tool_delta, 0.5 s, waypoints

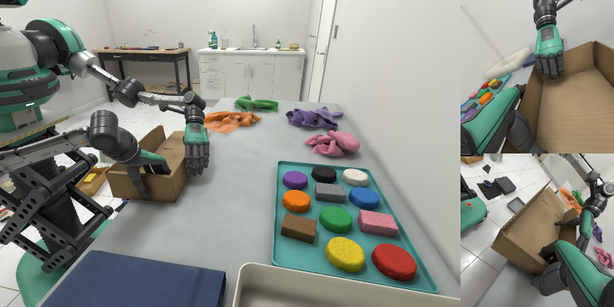R -214 382 502, 13 98 -15, 19 12 97, 14, tips 16 35 122, 21 63 124, 4 64 124, -12 67 121, -28 64 109. L -134 389 642, -13 96 -24, -26 19 95, 96, tips 15 27 115, 21 -120 115, 4 -120 117, -12 -121 113, -28 -116 93. Base. Camera 1228, 0 47 88, 100 0 0

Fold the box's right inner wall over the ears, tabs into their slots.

R499500500494499500486t501517494i499491498m500495499r500497499l500498500 L500503511503500503500t491493502i501501501m500501500r500500500l500498499 B500500501
